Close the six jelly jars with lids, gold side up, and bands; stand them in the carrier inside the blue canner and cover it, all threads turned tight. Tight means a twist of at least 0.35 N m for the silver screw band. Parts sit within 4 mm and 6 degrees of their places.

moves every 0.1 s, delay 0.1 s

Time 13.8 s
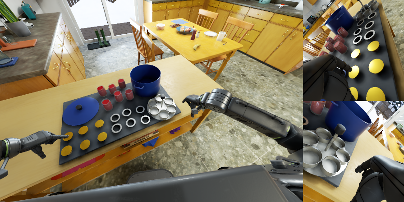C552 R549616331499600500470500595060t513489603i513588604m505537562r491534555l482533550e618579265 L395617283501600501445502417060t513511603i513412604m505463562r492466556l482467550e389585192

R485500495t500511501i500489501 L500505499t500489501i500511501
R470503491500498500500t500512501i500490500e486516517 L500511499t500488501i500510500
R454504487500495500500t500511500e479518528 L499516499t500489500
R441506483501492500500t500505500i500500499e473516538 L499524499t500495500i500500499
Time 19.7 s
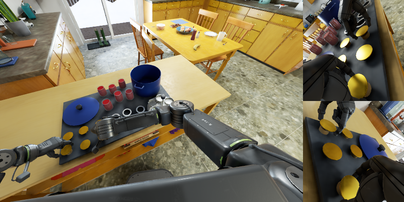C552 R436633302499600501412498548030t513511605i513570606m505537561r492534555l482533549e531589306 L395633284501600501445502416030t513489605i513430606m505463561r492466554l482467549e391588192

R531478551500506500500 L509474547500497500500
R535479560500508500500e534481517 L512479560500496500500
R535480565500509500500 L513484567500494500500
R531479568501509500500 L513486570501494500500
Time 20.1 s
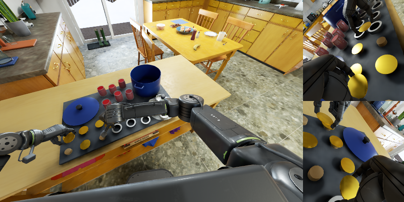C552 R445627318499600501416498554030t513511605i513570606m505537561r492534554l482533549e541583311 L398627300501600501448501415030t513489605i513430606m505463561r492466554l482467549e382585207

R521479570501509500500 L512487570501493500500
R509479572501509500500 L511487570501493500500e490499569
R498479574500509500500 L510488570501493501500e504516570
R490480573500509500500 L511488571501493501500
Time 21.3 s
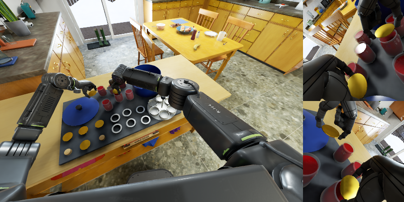C552 R444618366498600501427498569030t513511605i513570606m505537561r492534554l482533549e528569313 L409617365501600501467501406029t513489605i513431606m505463561r492466554l482467549e395590271

L512501548501498501500
L509507531
L506508516
hold
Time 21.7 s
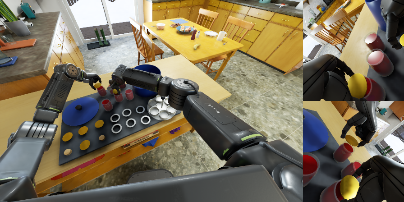C552 R444619365498600501427498569030t513511605i513570606m505537561r492534554l482533549e528569312 L412618377501600501468501405029t513489605i513431606m505463561r492466554l482467549e403586282

hold
hold
R501499499
hold
hold
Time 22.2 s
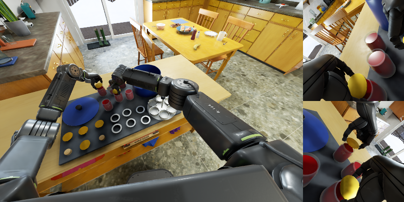C552 R444618366498600502427498569030t513511605i513570606m505537561r492534554l482533549e527569312 L412619378500600501468502405029t513489605i513431606m505463561r492466554l482467549e404586282

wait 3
L502498499
hold
hold
R501504498502500497500 L503503498498500504500
R501508497503500496500 L503507498497500508500
R501511497503500496500 L503510498497500508500
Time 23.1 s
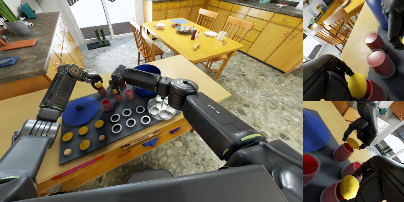C552 R444619365500600503427498569030t513511605i513570606m505537561r492534554l482533549e527569312 L412619378498600500468499405029t513489605i513431606m505463561r492466554l482467549e404586283

R502510498 L503510498
R502507498 L502507498t500501500i500499500
Rt500499500i500501500 L501504498500499501500t500503500i500498500m500500501r500500501l500500501
Rt500498500i500502500 Lt500505500i500497500m500500502
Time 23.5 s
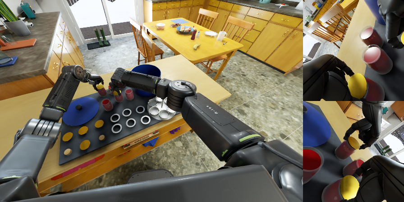C552 R444622365503600504427499569030t513511605i513570606m505537561r492534554l482533549e526570312 L413622378493600499468497405031t513490605i513430606m505463561r492466554l482467549e405587283

R501499499t500497500i500503500 L501499499t500505500i500497500
R501493499t500496500 L501492499
R501486499t500496500i500501500m500500501r500500501 L501484497
R501480499l500500501 L499474488500501500500
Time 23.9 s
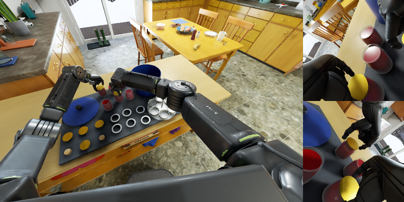C552 R444621365503600504427499569035t513507605i513573606m505537561r492533554l482533549e526569312 L413621378493600499469497405037t513494605i513427606m505463563r492466555l482467550e405586283

R502478498 L497470475500502499500e477494484
R502482498m500500501r500500501 L493480458500505499500e465498467
L491495442500507498500e458503451
L490509431500509497500
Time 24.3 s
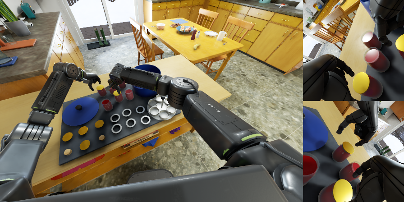C552 R444616365503600504427499569036t513506605i513573606m505537562r492533555l482533550e527567313 L410614368493600500466497406037t513494605i513427606m505463563r492466555l482467550e395586275

R501498499 L493517426500510496500
L501521424500510496500
L511522425500511497500
L523522428500511497500
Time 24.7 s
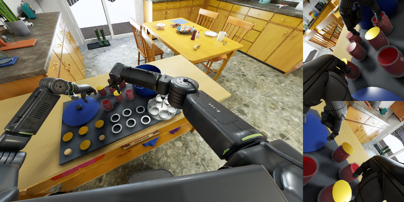C552 R444616365503600504427499569036t513506605i513573606m505537562r492533555l482533550e527567313 L409620346497600501457500410037t513494605i513427606m505463563r492466555l482467550e384588254

L532522431500511497500
L537522435500509497500
L538522440499508497500
L531519452
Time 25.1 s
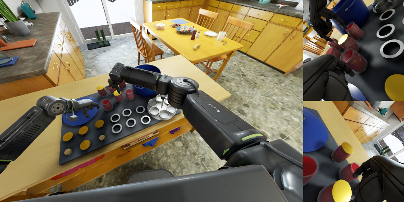C552 R444616366503600504427499569036t513506605i513573606m505537562r492533555l482533550e527567313 L419627327499600502448501415037t513494605i513427606m505463563r492466555l482467550e378585238

L523516465499504498500
L514510480
L508505490
hold
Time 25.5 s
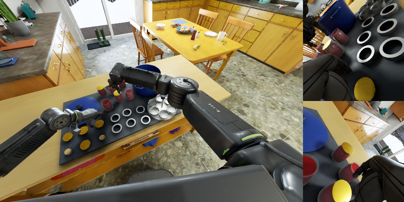C552 R444616366503600504427499569036t513506605i513573606m505537562r492533555l482533550e527567313 L424631318501600502445502416037t513494605i513427606m505463563r492466555l482467550e377584232

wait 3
Rt500499500i500501500m500500501
Rt500496500i502505500m500501510
Rt500490500i504511500m499511529
Rt500486499i505513499m499537540
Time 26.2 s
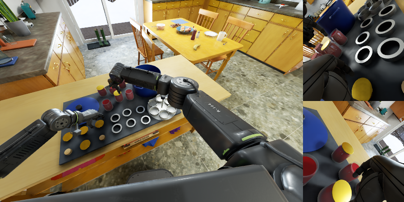C552 R444616366503600504427499569040t513504605i513575606m505536568r492533555l482533550e527567313 L425632318501600501445502417037t513494605i513427606m505463563r492466555l482467550e377584232

Rt500488499i505510499m500549533
Ri504506499m501542516
Rt500497499m501524502
hold
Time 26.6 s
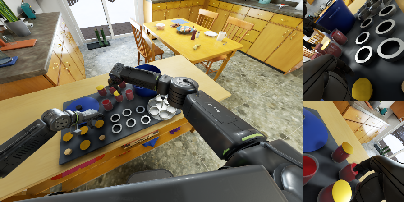C552 R444616366503600504427499569081t513490604i519588605m505584607r492533555l482533550e527567313 L425632318501600501445502417037t513494605i513427606m505463563r492466555l482467550e377584232

hold
R507499495500499500500 L501504499
R515500490500498500500t500507502i500497501m500498500 L501509500t500498500i500501500
R530503482500495500500t500510502i500492501m500492500 L501513500i500500499m500500499
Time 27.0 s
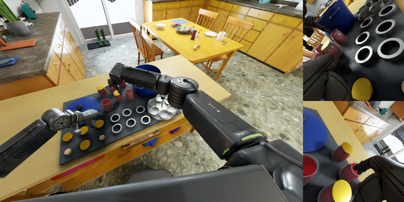C552 R445616365503600504427499568081t512490603i520589604m505589605r492533555l482533550e529567314 L425632318501600501445502417037t513494605i513427606m505463563r492466555l482467550e378584232

R544506474499492500500t500509501i500490501m500489500 L501512499i500500499l500500499
R556508467498488501500i500496500m500496500e571509508 L501509499t500499500i500502500m500501500l501500500
R563510462497485501500t500502500i500497500m500496500 Lt500498500m500501500
R566511459497484501500i500501500m501500500 Lt500499500i500503500m500500501l500500501
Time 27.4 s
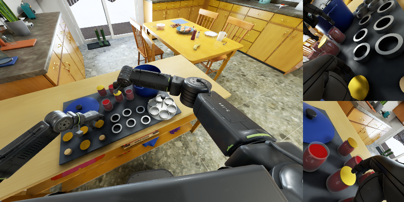C552 R457617358502600504422499562068t513499605i520580606m505581605r492533555l482533550e549570316 L425636318501600501445502417034t513492605i513428605m505464562r492466555l482467550e378586232

R565515459497483500500t500501500i500499500m500498500 Lt500496500i500505500
R558523464497484500500i500501500m501500500 Lt500499500i500502500m500499500l499500500
R548532470497486500500r500500499l500500499 L501498499t500499500i500502500l501500500
R532535479497490500500 L502492500
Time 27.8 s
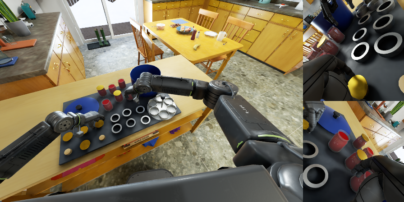C552 R475623346501600502412499548067t513500605i520580606m505580605r492533555l482533550e569574313 L424636318501600501445502417031t513491605i513431605m505463563r492466555l482467550e378586232

R519531488r500501500l501500500 L505485502500499500500t500499500i500502500m500500499l501500499
R508520494t500501500m499499500 L516476510500497500500r500500499
Rr500501500l501500500 L529470518500494500500
Rr500500499l500500499 L544471528500489500500
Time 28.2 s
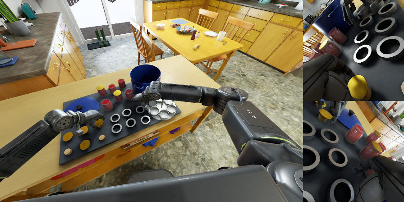C552 R481632343500600500409500542067t513501605i520580606m505580605r492534555l482533550e573577310 L427632320501600501446502416031t513491605i513432605m505463562r492466555l483467549e379588235

R502501499 L555474535500485500500t500498500m500500499
Rt500499500i500498500r500499501l500500501 L560479540500483500500e540532564
Rl500500501 L560480545501482500500e539516571
L553481552501481500500e534498575
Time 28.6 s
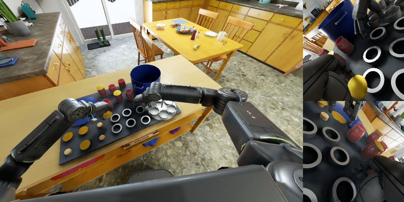C552 R482632342501600500409500542066t513501605i520579606m505579605r492534555l482533550e573577310 L442625330501600500459501409030t513490605i513432605m505463561r492466554l483467549e390598253

L545481558501481500500e532484575
L534482565501481500500e531473573
L526483569501482501500e530465568
L520486569501483501500i500502500e530460562
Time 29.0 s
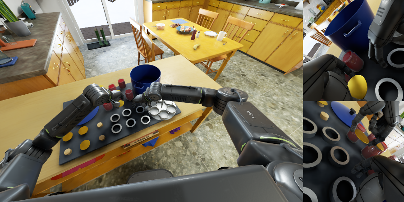C552 R482632342501600500409500542066t513500605i520578606m505579605r492533556l482533550e573577310 L456619348501600500478501402030t513490605i513432605m505463561r492466554l483467549e400592275

L516490565501486501500e530459554
L511497551502490500500e525470538
L506504534502494500500
L503506518
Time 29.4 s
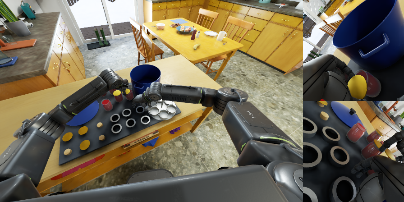C552 R482632342500600500409500542066t513500605i520578606m505579605r492533556l482533550e573577310 L461617367500600501492501400030t513490605i513432605m505463561r492466554l483467549e408582288

L501505507
hold
hold
hold
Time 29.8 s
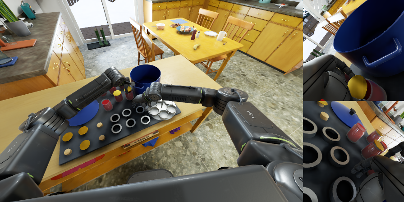C552 R482632342500600500409500542066t513500605i520578606m505579605r492533556l482533550e573577310 L462618370500600502494502400030t513490605i513432605m505463561r492466554l483467549e409582289

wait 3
R499499499 L499500499
hold
hold
L499499499
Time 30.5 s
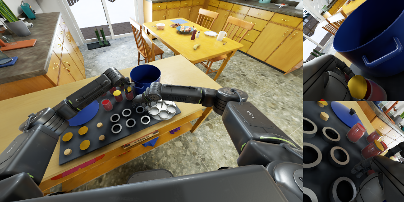C552 R481632342500600500409500542066t513500605i520578606m505579605r492533556l482533550e573577310 L461619370500600502494502400030t513490605i513432605m505463561r492466554l483467549e409582289

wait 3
L501504500
L502508500
L503511500
L502510499i500501500
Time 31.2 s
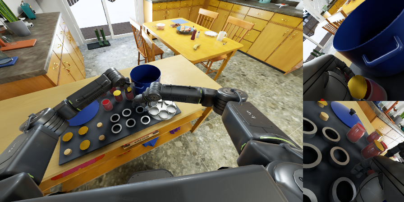C552 R481632342500600500409500542066t513500605i520578606m505579605r492533556l482533550e573577310 L461620370500600502494502400030t513490605i513432605m505463561r492466554l483467549e410582289

L502507499500499500500t500499500
L501504499t500501500i500499500
Lt500502500i500498500
L500499499t500503500i500498500
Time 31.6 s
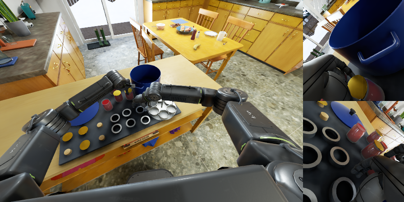C552 R481632342500600500409500542066t513500605i520578606m505579605r492533556l482533550e573577310 L462622370500600502495502400031t513491605i513432605m505463561r492466554l483467549e410583289

L500493498t500503500i500497500
L498486494i500496500m500500501
L494481482500501500500r500500501l500500501
L489481468500503500500t500501500
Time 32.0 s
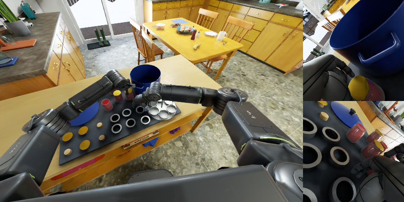C552 R481632342500600500409500542066t513500605i520578606m505579605r492533556l482533550e573577310 L462620370500600502495502400036t513494605i513428605m505463561r492466554l483467549e409583288

L483489452500507500500m500500501
L478499440499510500500e454499461
L475507432499513500500e450498452
L474511429499514500500e450494447
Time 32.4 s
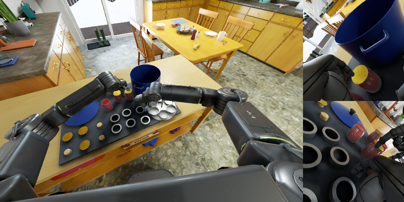C552 R481632342500600500409500542066t513500605i520578606m505579605r492533556l482533550e573577310 L456617356500600502488502401037t513494605i513427605m505463562r492466555l482467550e396582278

L472512429499515500500
L469513430499515500500
L462513436499515500500
L454513442499515500500
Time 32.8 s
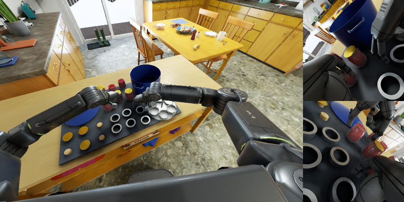C552 R481632342500600500409500542066t513500605i520578606m505579605r492533556l482533550e573577310 L448621336500600503473503404037t513494605i513427605m505463562r492466555l482467550e381579260

L445513451499515500500
L439513457499515500500
L435512462499515500500
L434512465499514500500
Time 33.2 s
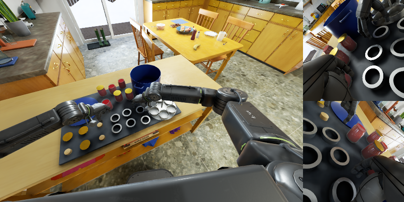C552 R481632342500600500409500542066t513500605i520578606m505579605r492533556l482533550e573577310 L431625321501600502458502409037t513494605i513427605m505463562r492466555l482467550e372566241

L435512467500512500500
L440511471500509500500
L452511476501506500500
L466509484
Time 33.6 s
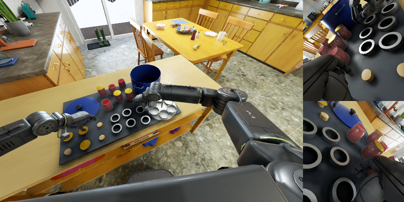C552 R481632342500600500409500542066t513500605i520578606m505579605r492533556l482533550e573577310 L412630311501600501447501415037t513494605i513427605m505463562r492466555l482467550e369555229

L481507490
hold
hold
hold
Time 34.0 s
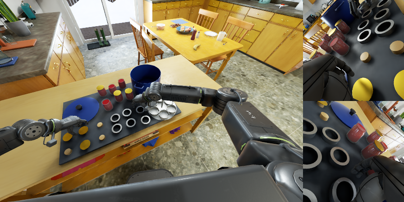C552 R481632342500600500409500542066t513500605i520578606m505579605r492533556l482533550e573577310 L405632308501600502445502416037t513494605i513427605m505463562r492466555l482467550e369553227

hold
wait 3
L503499500
hold
hold
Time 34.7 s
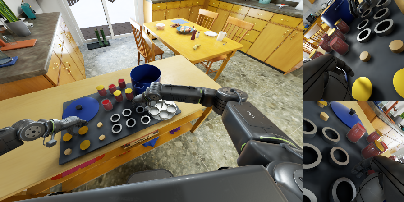C552 R481632342501600500409500542066t513500605i520578606m505579605r492533556l482533550e573577310 L405632308501600502445502416037t513494605i513427605m505463562r492466555l482467550e369553227

hold
L501499499
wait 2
L501504499
L501508500t500498500i500503500
L501512500t500499500i500502500
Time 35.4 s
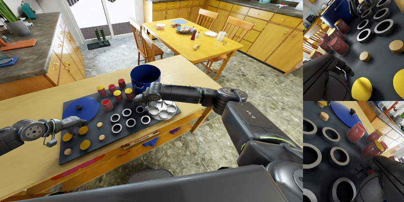C552 R481632342500600500409500542066t513500605i520578606m505579605r492533556l482533550e573577310 L405633308501600502445502416037t513494605i513427605m505463562r492466555l482467550e369554227

L501512500m500500499r500500499l500500499
Li500501500m500500501r499500500l500499500
L501504499t500499500m500500499l500500499
Lm500500501r500500501l500500501
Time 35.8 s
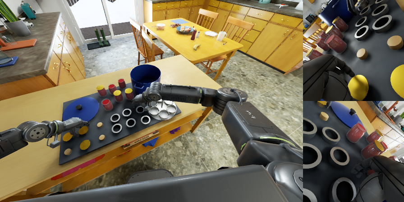C552 R481632342501600500409500542066t513500605i520578606m505579605r492533556l482533550e573577310 L405636308501600502445502416035t513493605i513429605m505463562r491466555l482467550e369555228

Li500502500m500500499l500501500
Lr500500499l500500499
Lt500496500i500504500m500500501r500499500l501500500
Lm500500501r500500501
Lt500496500r500500501l500500501
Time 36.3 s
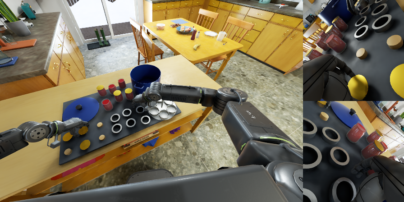C552 R481632342501600500409500542066t513500605i520578606m505579605r492533556l482533550e573577310 L405636308501600502445502416031t513491605i513432605m505463562r492466555l482467550e369556228

Lt500499500m500500499
Lr500500499l500500499
L501498499
L501493500i500502500m500500499r500500498
L502486501
L506473507
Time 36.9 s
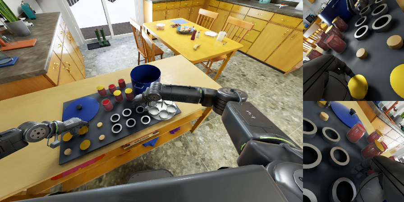C552 R481632342501600500409500542066t513500605i520578606m505579605r492533556l482533550e573577310 L405635308501600502445502416030t513491605i513433605m505463561r492466554l482467549e369555228

L511463515
L518461529
L526466541
L532473551
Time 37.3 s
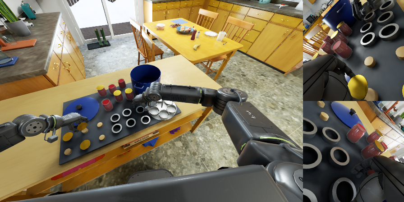C552 R481632343501600500409500542066t513500605i520578606m505579605r492533556l482533550e573577311 L408625314501600502445502416030t513491605i513433605m505463561r492466554l482467549e369556231

L535479556e510533554
L537481558
L537483559
L536486556
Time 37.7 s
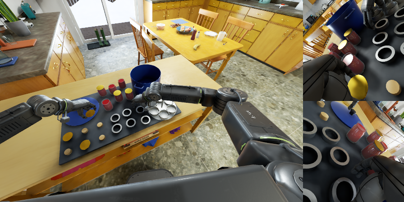C552 R481632342501600500409500542066t513500605i520578606m505579605r492533556l482533550e573577310 L419619331501600501445502416030t513491605i513433605m505463561r492466554l482467549e373566247

L533491551
L526499538
L518506525
L510508512
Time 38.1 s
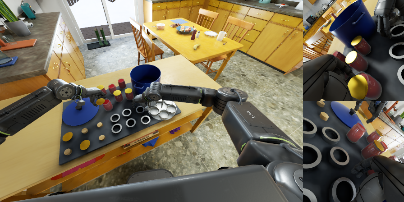C552 R481632342501600500409500542066t513500605i520578606m505579605r492533556l482533550e573577310 L428617346501600501445502416030t513491605i513433605m505463561r492466554l482467549e379572261

hold
hold
L501500500
hold
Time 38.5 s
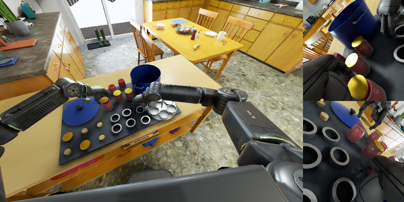C552 R481632342500600500409500542066t513500605i520578606m505579605r492533556l482533550e573577310 L430619348501600502445502416030t513491605i513433605m505463561r492466554l482467549e380573263

hold
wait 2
L501504499
L502508500
L502511500
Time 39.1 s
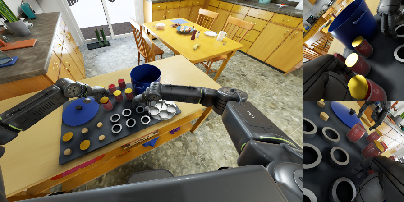C552 R481632342500600500409500542066t513500605i520578606m505579605r492533556l482533550e573577310 L430619348501600502445502416030t513491605i513433605m505463561r492466554l482467549e381573263

L502510500i500501500
L501507500t500499500
Lt500501500i500499500
Lt500502500i500498500
